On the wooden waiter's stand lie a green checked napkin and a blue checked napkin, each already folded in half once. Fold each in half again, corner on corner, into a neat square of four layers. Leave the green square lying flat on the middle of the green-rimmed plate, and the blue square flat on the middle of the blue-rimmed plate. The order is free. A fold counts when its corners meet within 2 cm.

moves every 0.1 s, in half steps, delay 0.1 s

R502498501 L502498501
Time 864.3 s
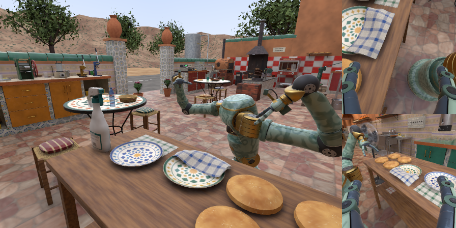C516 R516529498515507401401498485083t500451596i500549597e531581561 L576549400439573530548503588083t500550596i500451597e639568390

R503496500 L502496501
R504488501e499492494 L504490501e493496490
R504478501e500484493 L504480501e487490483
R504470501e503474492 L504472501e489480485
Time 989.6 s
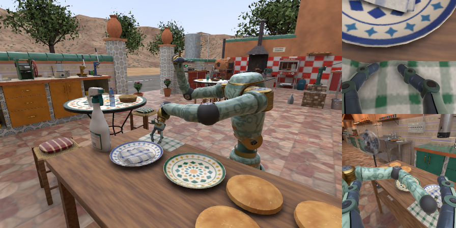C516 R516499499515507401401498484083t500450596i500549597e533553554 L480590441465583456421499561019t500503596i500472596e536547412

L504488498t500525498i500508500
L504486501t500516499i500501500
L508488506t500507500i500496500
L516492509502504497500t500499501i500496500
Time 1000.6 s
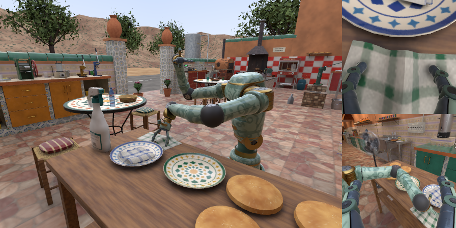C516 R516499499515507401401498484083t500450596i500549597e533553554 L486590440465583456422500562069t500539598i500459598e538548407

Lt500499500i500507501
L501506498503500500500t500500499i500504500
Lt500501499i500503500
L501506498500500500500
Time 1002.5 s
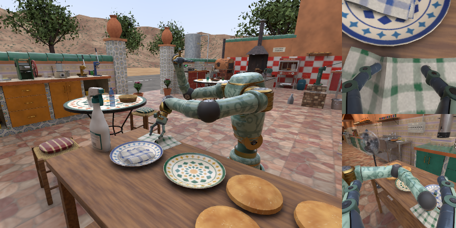C516 R516499498515507401401498484083t500450596i500549597e533553554 L481582443465583456421499561048t500531596i500473597e536544411

L489502509500500500500
L494508505
L499512502
L503514500
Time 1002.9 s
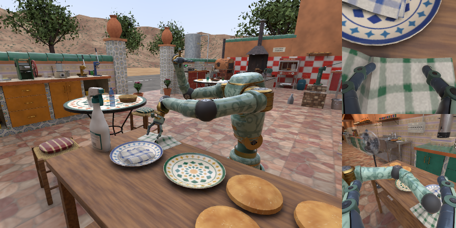C516 R516499499515507401401498484083t500450596i500549597e533553554 L478584445465583456421499561053t500532596i500468597e534544415

L503514500
L503514500
L503514500
L501514498
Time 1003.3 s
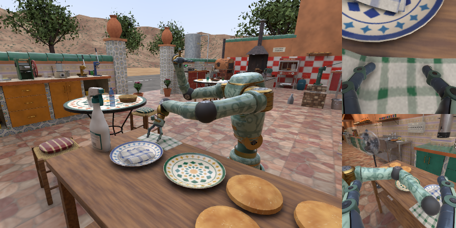C516 R516499499515507401401498484083t500450596i500549597e533553554 L479587445465583456421499561053t500532596i500468597e535546415

L501512498
L503510500
L503508500
hold
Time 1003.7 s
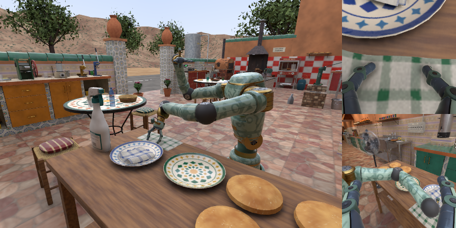C516 R516499499515507401401498484083t500450596i500549597e533553554 L478590445465583456421499561053t500532596i500468597e535547416

hold
L503502500501500498500t500494500i500505500
hold
Li500506500
hold
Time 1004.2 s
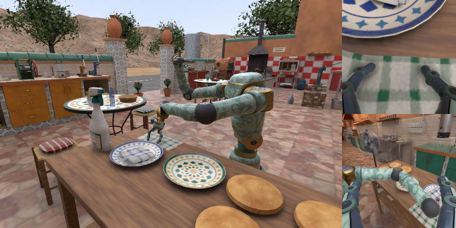C516 R516499499515507401401498484083t500450596i500549597e533553554 L479590445466583456421500561050t500530596i500468596e535548416

hold
Lt500497500i500506500
Lt500495500i500501500
hold
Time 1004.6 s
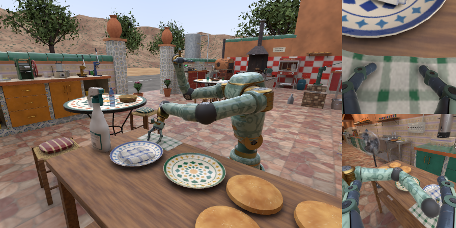C516 R516499499515507401401498484083t500450596i500549597e533553554 L479590445466583456421500561048t500528596i500470596e535548416

hold
Lt500495500
hold
Lt500495500
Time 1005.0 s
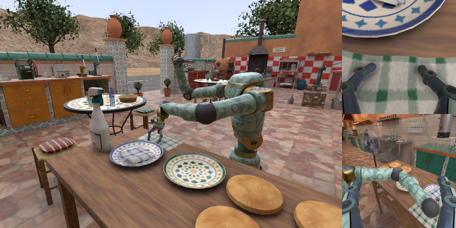C516 R516499499515507401401498484083t500450596i500549597e533553554 L478590445466583456421500561046t500526596i500469596e535548416

Lt500495500
Lt500495500
Lt500495500
L504502498500500500500t500495500
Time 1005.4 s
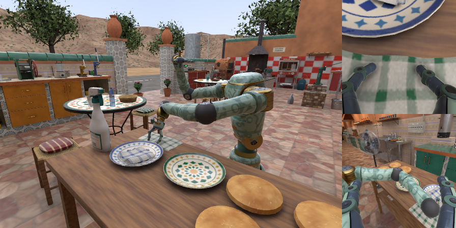C516 R516499499515507401401498484083t500450596i500549597e533553554 L478590445465583456421499561045t500525597i500469596e535548416

hold
L502502497501500498500t500494500
hold
L502502497498500499500
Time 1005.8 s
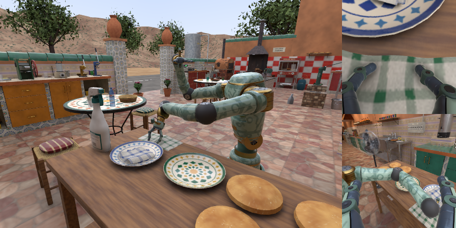C516 R516499499515507401401498484083t500450596i500549597e533553554 L478590445465583456421499561043t500524597i500469596e535548416

Lt500493499
hold
hold
Lt500494500
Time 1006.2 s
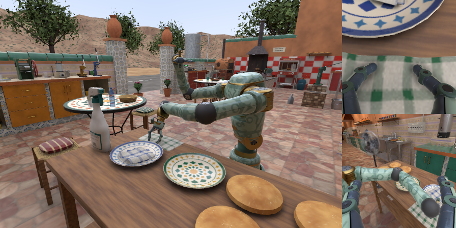C516 R516499499515507401401498484083t500450596i500549597e533553554 L478590445465583456421499561040t500521597i500470596e535548416

hold
L505502496501500498500t500497499i500504500
Lt500492497i500511499
L504504498498500499500t500488496i500518498
Lt500488496i500519497
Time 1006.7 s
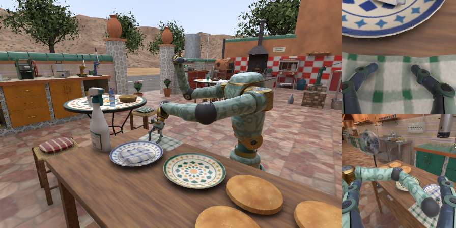C516 R516499499515507401401498484083t500450596i500549597e533553554 L478590445465583457421499561035t500518596i500472596e535548416

Lt500491497i500517497
L501500498t500492498i500514497
Lt500493499i500510498
Lt500510504i500496503
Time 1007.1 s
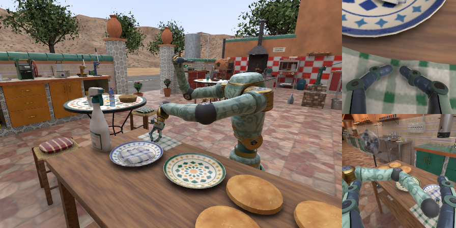C516 R516499498515507401401498484083t500450596i500549597e533553554 L478590444466583456421500561004t500505592i500490593e535548416

Li500493504
L503496500
L504492501502502501500t500508502
L507488500502504501500t500514501i500488501
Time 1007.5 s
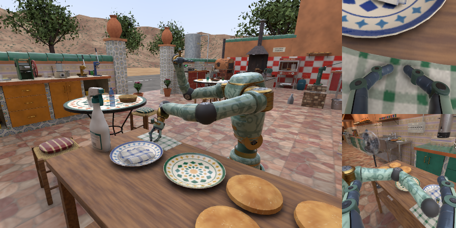C516 R516499499515507401401498484083t500450596i500549597e533553554 L479590444466583456421500561012t500511595i500488596e535548416

L507486500499506502500t500522500i500479500
L507488500499508502500t500518500i500481500
L507492500498510499500t500510500
L507494500500510497500
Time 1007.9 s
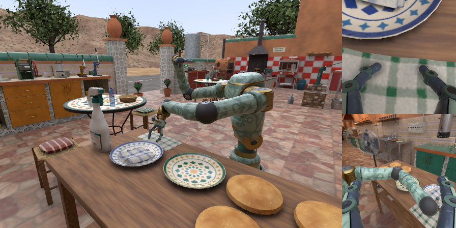C516 R516499499515507401401498484083t500450596i500549597e533553554 L479588445463582457424499565049t500531597i500472597e535546414

L507496500500506500500i500498500
L504496501
L504498501501500498500
hold
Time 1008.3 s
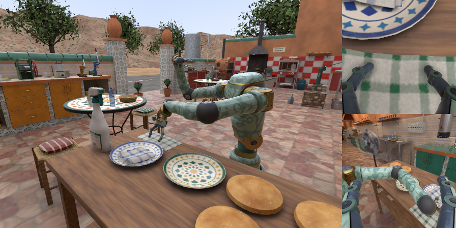C516 R516499498515507401401498484083t500450596i500549597e533553554 L480587445461583459427500568057t500534597i500466597e536546413

L503500500500500500500
L501502498
L503502500
L503502500
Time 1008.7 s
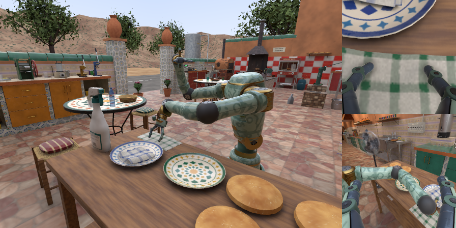C516 R516499499515507401401498484083t500450596i500549597e533553554 L480587445462583459427500568057t500534597i500466597e536546413

L503502500
L503502500
L503502500
L501504498
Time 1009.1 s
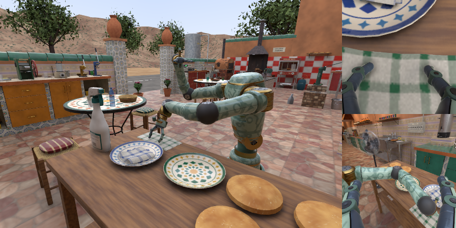C516 R516499499515507401401498484083t500450596i500549597e533553554 L481588445462583459427500568057t500534597i500466597e536546413

L501506498
L503506500
L503506500
L503506500
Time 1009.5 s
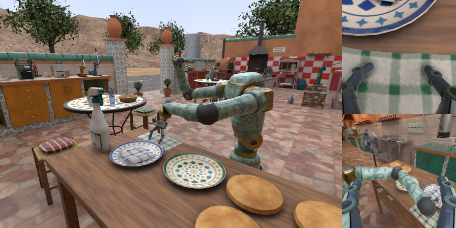C516 R516499499515507401401498484083t500450596i500549597e533553554 L480589445462583459427500568057t500534597i500466597e536547413

hold
hold
L501504498498500499500
L501506498497500498500
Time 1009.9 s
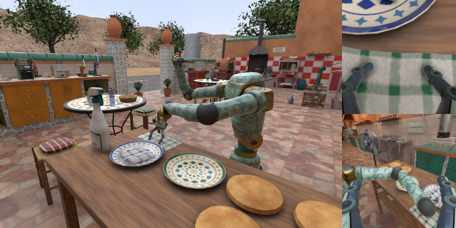C516 R516499499515507401401498484083t500450596i500549597e533553554 L480590445462583459427500568057t500534597i500466597e536547413

Li500501500
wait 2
L504506498501500498500t500501500
Lt500499500i500502500
L503506500501500498500t500490500i500515499
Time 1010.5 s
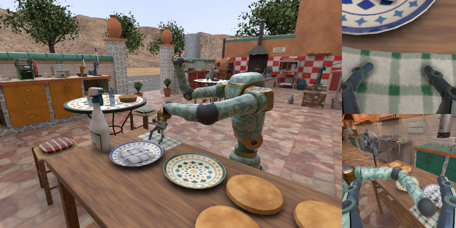C516 R516499499515507401401498484083t500450596i500549597e533553554 L480590445462583458427501568057t500534596i500466597e535547413

Lt500479497i500530494
Lt500467491i500545482
Lt500464485i500543474
Lt500474489i500525486
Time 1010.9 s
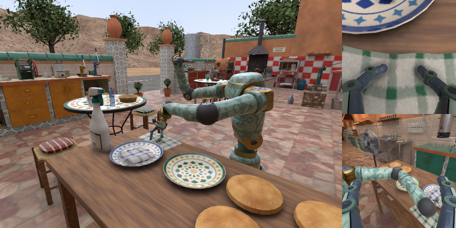C516 R516499499515507401401498484083t500450596i500549597e533553554 L480590446462583459427500568019t500520595i500490593e535548414

R504498498 Lt500486495i500511497
Lt500493499i500504502
Lt500503502i500491506
L502502497t500514503i500479507
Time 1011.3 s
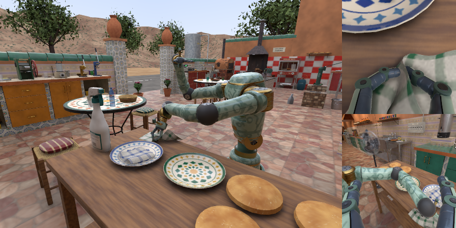C516 R516499499515507401401498484083t500450596i500549597e533553554 L480590446462583459427501568000t500509593i500499590e535548414

Lt500510503i500481506
Lt500515503i500483503
Lt500511503
Lt500511502i500490502
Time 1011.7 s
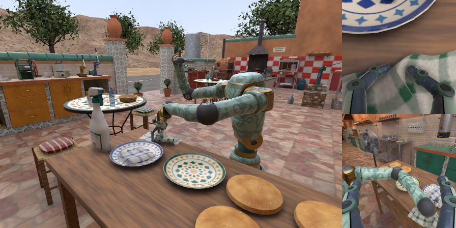C516 R516499498515507401401498484083t500450596i500549597e533553554 L481590445462583459427501568019t500515595i500485595e536548413

Lt500505502i500497501
Lt500495499i500510498
Lt500484495i500523491
Lt500474487i500537477
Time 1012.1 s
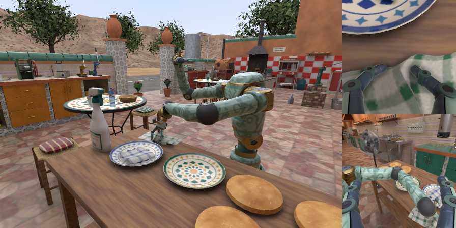C516 R516499498515507401401498484083t500450596i500549597e533553554 L481590445462583459427500568026t500518596i500481596e536547413

Lt500469479i500536467
Lt500479487i500525481
Lt500485493i500518490
Lt500490496i500512495
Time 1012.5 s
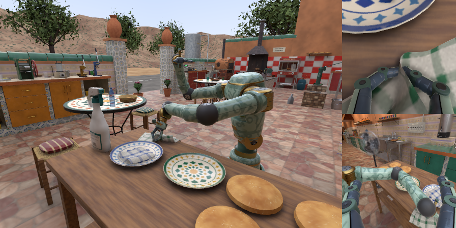C516 R516499498515507401401498484083t500450596i500549597e533553554 L480591445462583459427501568000t500507592i500497590e536548413

Lt500493498i500508497
Lt500496499i500505499
Lt500498500i500502501
Lt500500501i500500502
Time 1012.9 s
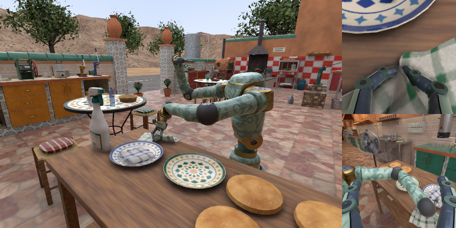C516 R516499499515507401401498484083t500450596i500549597e533553554 L481590445462583459427501568000t500507594i500496593e536548413

Li500499501
Lt500501501i500499501
Lt500501502i500499501
Lt500502502i500499501
L501498498i500498501
Li500499501
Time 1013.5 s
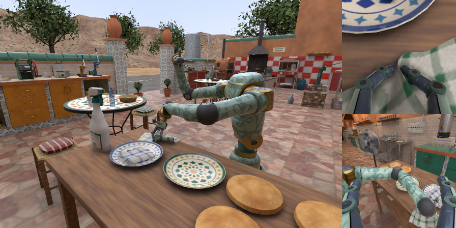C516 R516499499515507401401498484083t500450596i500549597e533553554 L481590446462583459427501568001t500506595i500494595e535548413

Lt500501501
L503500500
L503498500i500501500
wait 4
L501502498t500504501i500497501
L502504497t500517503i500484503
Lt500530502i500471502
Lt500532501i500468501
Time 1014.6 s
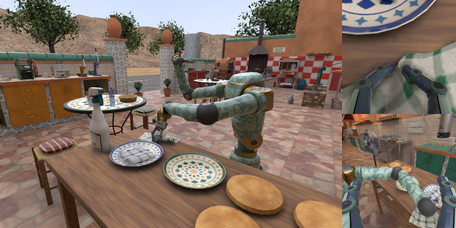C516 R516499499515507401401498484083t500450596i500549597e533553554 L481590445462583459427501568011t500511596i500490597e536547413

L500504500t500531498i500468498
L500506500498498499500t500522495i500472495
L498504499t500514495i500475494
Li500483494
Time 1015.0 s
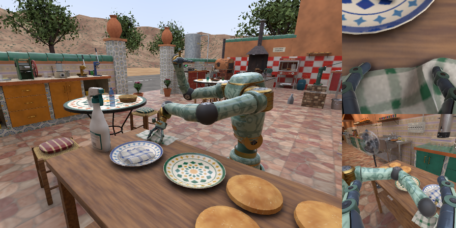C516 R516499499515507401401498484083t500450596i500549597e533553554 L480590446463583458426501568077t500546595i500458596e535547414

L500500500t500503499i500501500
L499498502500498500500t500494503i500509503
Lt500491504i500511504
L500498500500498500500t500490504
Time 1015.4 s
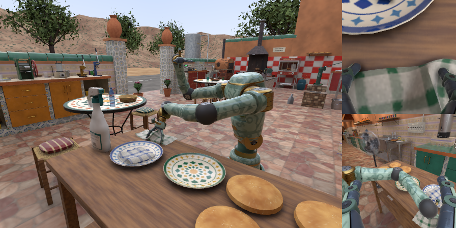C516 R516499498515507401401498484083t500450596i500549597e533553554 L479590446463583458426501567083t500549594i500454595e535548415

L498500499500498500500t500490502
L498500499t500491502
L498502499498498499500t500492501
hold
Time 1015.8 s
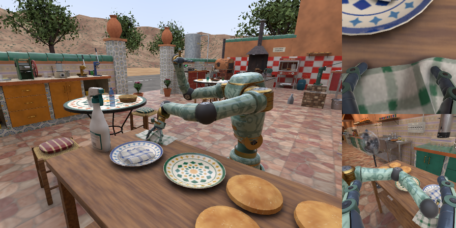C516 R516499499515507401401498484083t500450596i500549597e533553554 L479590446463583457425501566071t500541596i500459597e535547416

L498502499498498499500t500494501
Lt500495501
L500502497498498499500
L500502497t500497501
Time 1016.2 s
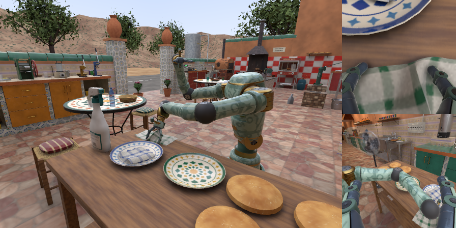C516 R516499499515507401401498484083t500450596i500549597e533553554 L478590447464583457425501566068t500538596i500459597e534547417

L498502499500496497500t500498501
Lt500499501
L498504499t500501500
hold
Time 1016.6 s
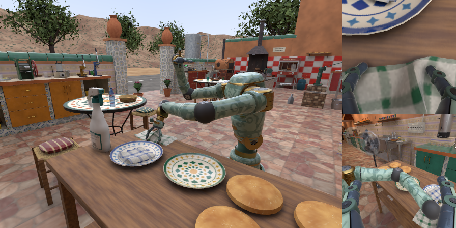C516 R516499499515507401401498484083t500450596i500549597e533553554 L478590447465583456423502564066t500537597i500459597e534547418

L500504497498498499500t500503500
Lt500504500
Lt500504500
Lt500505500
L501502498t500505500
L501494498t500505499
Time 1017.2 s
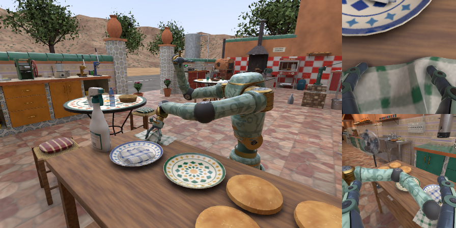C516 R516499498515507401401498484083t500450596i500549597e533553554 L477590447465583456423502564068t500538597i500459597e534547418

L503486500t500497499i500506500
L503480502500498500500t500488500i500512500
L507478507503496500500i500512500
L508482516503494500500t500491500i500512500
